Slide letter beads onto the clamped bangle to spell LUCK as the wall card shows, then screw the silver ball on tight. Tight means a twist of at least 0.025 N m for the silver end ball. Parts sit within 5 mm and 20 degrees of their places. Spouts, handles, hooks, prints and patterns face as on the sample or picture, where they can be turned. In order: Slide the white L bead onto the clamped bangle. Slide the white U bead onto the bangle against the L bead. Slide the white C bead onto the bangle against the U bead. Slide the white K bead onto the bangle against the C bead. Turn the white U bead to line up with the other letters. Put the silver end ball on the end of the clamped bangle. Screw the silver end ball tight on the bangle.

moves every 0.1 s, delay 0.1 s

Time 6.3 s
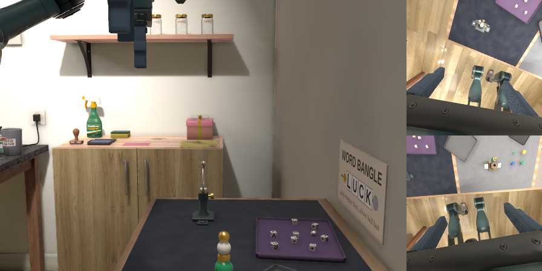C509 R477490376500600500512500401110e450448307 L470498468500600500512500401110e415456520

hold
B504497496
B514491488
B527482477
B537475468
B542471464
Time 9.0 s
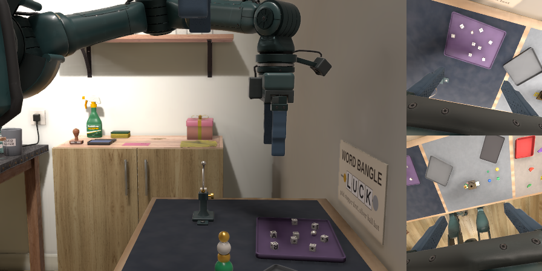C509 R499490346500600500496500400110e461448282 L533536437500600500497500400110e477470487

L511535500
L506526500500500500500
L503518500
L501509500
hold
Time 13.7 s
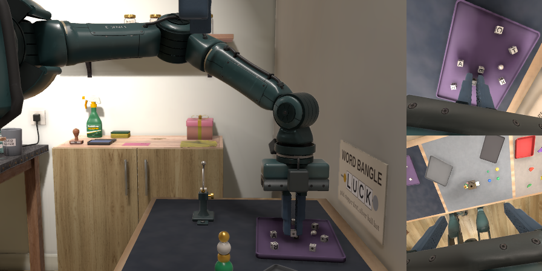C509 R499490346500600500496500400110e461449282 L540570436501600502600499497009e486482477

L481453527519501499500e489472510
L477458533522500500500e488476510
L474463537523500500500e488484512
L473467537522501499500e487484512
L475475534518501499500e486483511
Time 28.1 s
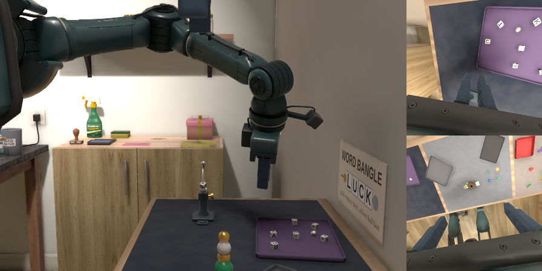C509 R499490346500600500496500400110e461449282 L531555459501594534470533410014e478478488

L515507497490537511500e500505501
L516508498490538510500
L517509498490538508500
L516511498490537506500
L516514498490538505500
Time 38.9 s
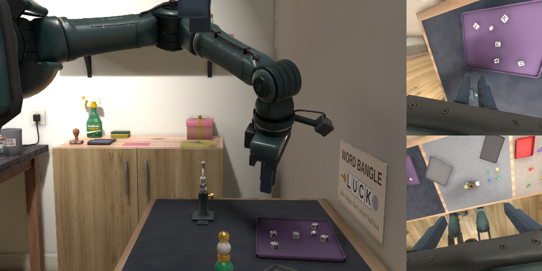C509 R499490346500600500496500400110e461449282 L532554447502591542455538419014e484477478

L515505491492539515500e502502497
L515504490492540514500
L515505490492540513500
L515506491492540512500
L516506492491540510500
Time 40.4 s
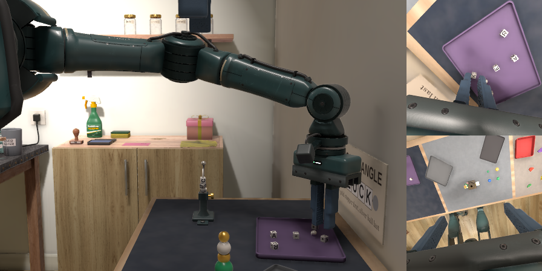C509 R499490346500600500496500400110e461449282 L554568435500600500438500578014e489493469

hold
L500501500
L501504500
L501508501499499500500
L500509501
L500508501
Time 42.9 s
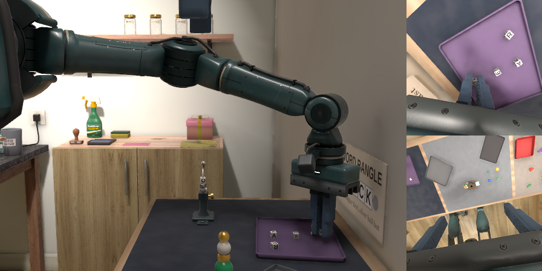C509 R499490346500600500496500400110e461449282 L553572436501600501433500575009e489495470

L480475513508457497500e492476516
L480481513508456495500
L481485512508455494500
L482485512508456493500
L482488512507457492500e494486508
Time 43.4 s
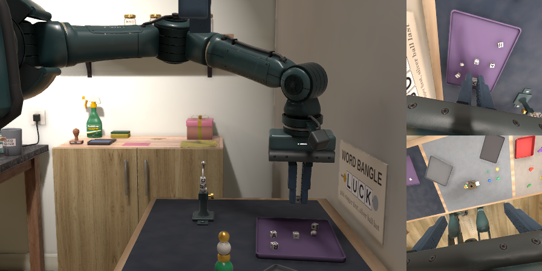C509 R499490346500600500496500400110e461449282 L543558442502599516400501504009e485483478

L483489512507457490500
L483490512508457488500
L482491512508457487500
L482490512507458486500e494489506
L482491513507459485500
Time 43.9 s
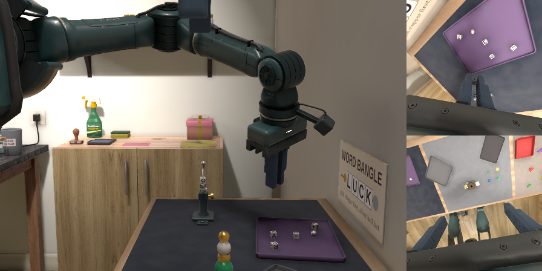C509 R499490346500600500496500400110e461449282 L533552449502595532431524432009e481477483

L482491513508459483500
L482491513508459482500
L481491513507460481500
L480491513507461480500e493493507
L480491513507461478500e493494507
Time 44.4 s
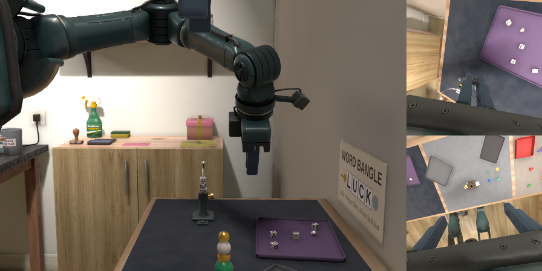C509 R499490346500600500496500400110e461449282 L524547455502589545499545411009e478474487

L479491514507462477500e493495507
L478491515507463476500
L476491515507463474500
L474492516507464473500
L473494517507466473500
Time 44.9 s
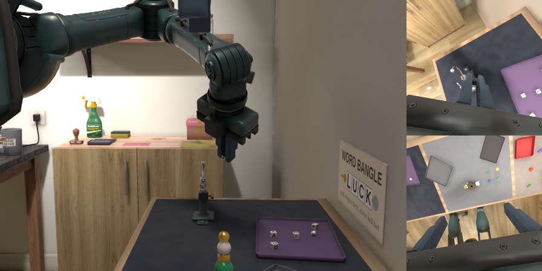C509 R499490346500600500496500400110e461448282 L512542463503581558574538444009e473471492

L478504516507470475500e493504509
L485514512505476479500e499508503
L492516504503486488500e504507498
L497513497
L500508496
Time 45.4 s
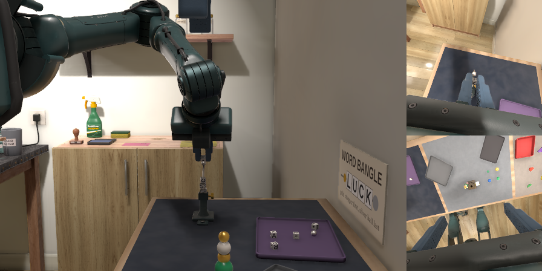C509 R499490346500600500496500400110e461449282 L501545471503573569600500497009e471474496

hold
hold
hold
L500500499
L500501498
L500502497
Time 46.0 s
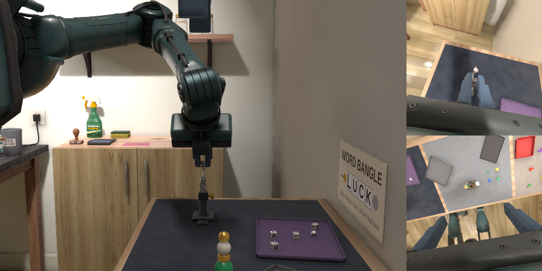C509 R499490346500600500496500400110e461449282 L501547469502573569600499497009e472475494

L500503497
L500503497
L500502497
L500502498
L500502498
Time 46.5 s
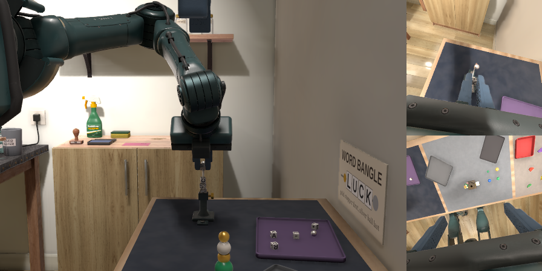C509 R499490346500600500496500400110e461449282 L500548468502573569600500497009e473476493

L500503497502500500500
L500502497505501500500
L500502498506501499500
L500502498507500499500
L500501499506500500500
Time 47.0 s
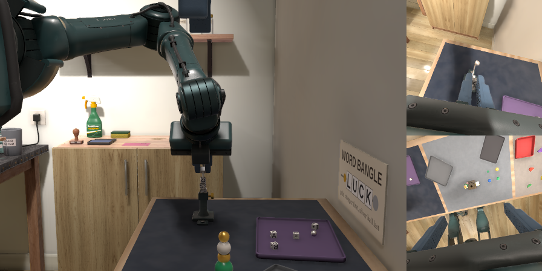C509 R499490346500600500496500400110e461449282 L500549467503569573600499496009e477477490

hold
hold
hold
hold
L500500500500500500505
hold
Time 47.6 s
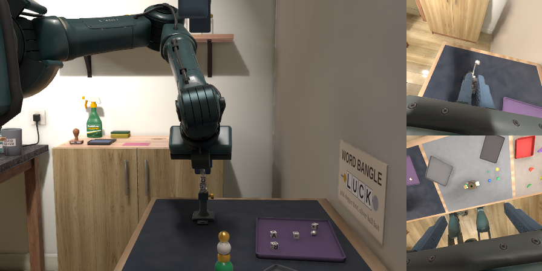C509 R499490346500600500496500400110e461449282 L500550466503565576600499496009e479477487

hold
hold
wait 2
L500503500498500500504
L500506500495500500500
L500511500491499500500
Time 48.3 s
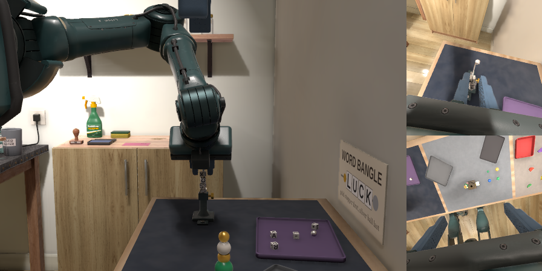C509 R499490346500600500496500400110e461449282 L500550466503566575600499496018e478478487

L500514500488499501500
L499515500487500501500
L499514499488500500500
L499510499492500500500
L499506500496500500500
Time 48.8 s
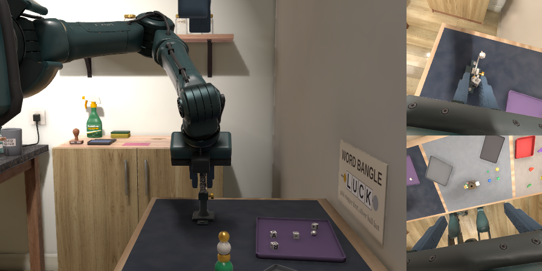C509 R499490346500600500496500400110e461449282 L500558466502580559600499498018e472480495

L498503500498500500500
L497501500
L498500501
L499500502
L499500503e498496502
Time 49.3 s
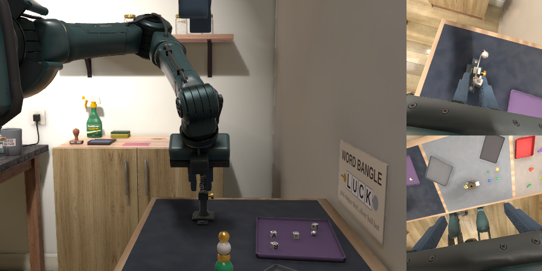C509 R499490346500600500496500400110e461449282 L500559466502582557600499497019e471481497

L499500503500500500490
L502500501
L503500500
L500500500
hold
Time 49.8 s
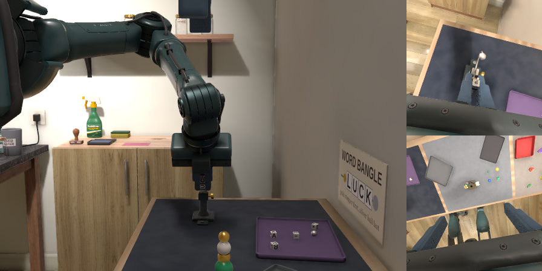C509 R499490346500600500496500400110e461449282 L501559467502582557600499497010e471480497

hold
L500500500
hold
hold
L500500500500500500505
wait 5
L500491495499501501500
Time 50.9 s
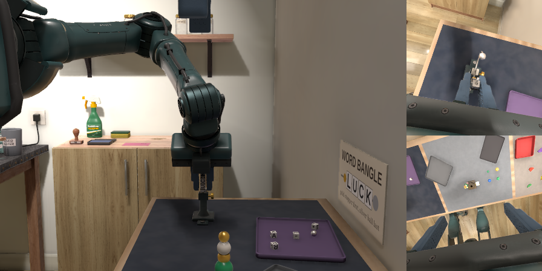C509 R499490346500600500496500400110e461449282 L501559467502582557600499497015e471480497

L500480489498503502500
L504472483495508505500
L510470479492514509500
L528485479489519512500
L546504481487524513500e512500488
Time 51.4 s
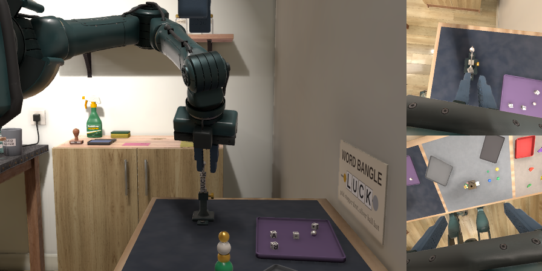C509 R499490346500600500496500400110e461449282 L503548460502586551599506485015e470476496

L553513484485527513500e515505485
L552514485484528511500e514508486
L551516485484529508500
L551517485484529507500
L549519485486527505500
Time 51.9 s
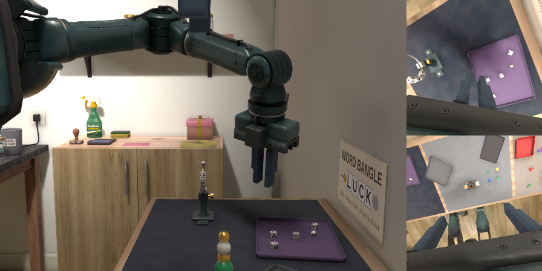C509 R499490346500600500496500400110e461449282 L532553450501598521572514432015e477479489

L546522486487525503500
L538523489490520501500
L528523493493514500500
L517520495495509500500
L508517498497505500500
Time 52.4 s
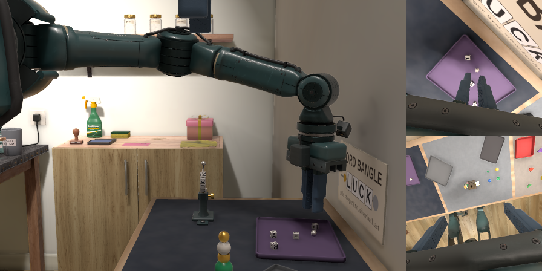C509 R499490346500600500496500400110e461449282 L552565444500600502542502409015e486491477

L503510499499503499500
L501504500500501499500
L500500500
hold
L500500500
L500504501
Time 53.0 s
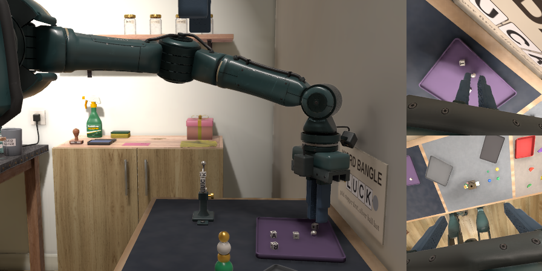C509 R499490346500600500496500400110e461449282 L553568444500600500538500408015e487494475

L500508501e501501498
L500509500
L500508500
L500509501
L500508500
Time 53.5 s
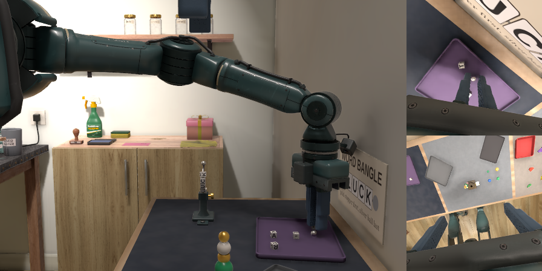C509 R499490346500600500496500400110e461449282 L553572444500600500538500408015e487495474

L500506500
L500504500
L500503500
hold
L500501500
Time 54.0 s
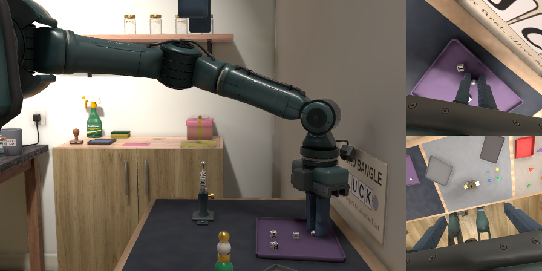C509 R499490346500600500496500400110e461449282 L553575444500600500538500408015e488497473

L500500500500500500494
L500501500
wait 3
L500501500500500500497
hold
hold
L498490501499501500500
L494479502498503500500
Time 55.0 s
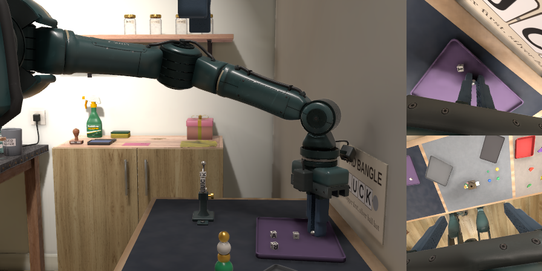C509 R499490346500600500496500400110e461449282 L553575444501600500538500408010e488497473

L486468507493508500500
L476463511488515500500e476482542
L469465515484519498500e467487549
L465470515481522497500e461495548
L464475516480523496500e458500543
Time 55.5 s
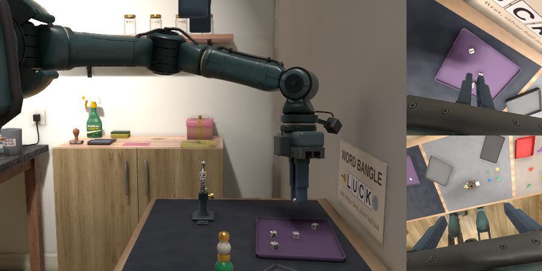C509 R499490346500600500496500400110e461449282 L544559448501599484519484403010e477490490

L464478516481522494500
L463481516481521492500
L462482517480521491500
L461481518480521489500
L459481519481519488500
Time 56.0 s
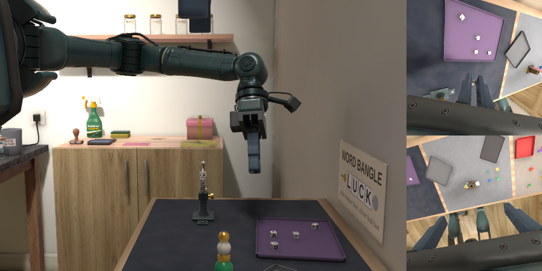C509 R499490346500600500496500400110e461448282 L524547457500587450475451416010e453491510

L458484520483516489500
L460488520486513490500
L472502515491508494500
L486515509496504497500
L495518502
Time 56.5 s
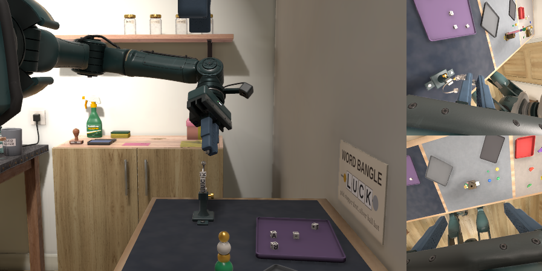C509 R499490346500600500496500400110e461448282 L504540467499570429446440441010e430491518

L498513498
L500507497
L500503499500500500500
L500500500
hold
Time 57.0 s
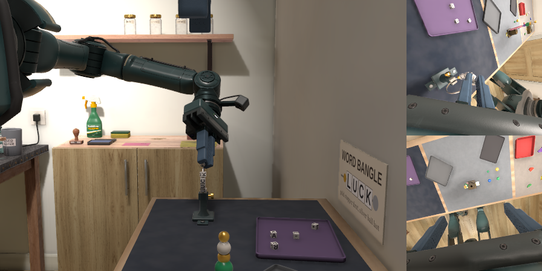C509 R499490346500600500496500400110e461448282 L502547467498569428444439444010e430492518

hold
hold
L501501499
L501501498
L501502498
L500502498
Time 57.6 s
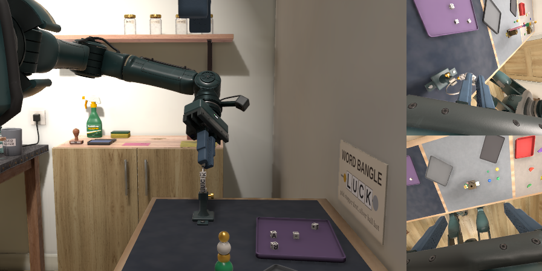C509 R499490346500600500496500400110e461448282 L502547467498569428444440444010e430492518

L500502498
L500502498
hold
hold
L499500498499516483500
L498499498499532466500
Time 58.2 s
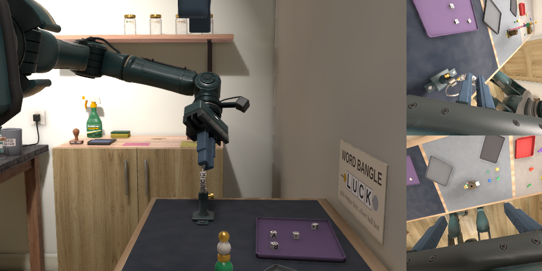C509 R499490346500600500496500400110e461448282 L502547466498569427444440444010e430492518

L497499498499538460500
L497500498499538460500
L497500499498538460500
L497501499498539460500
L497501500499538460500
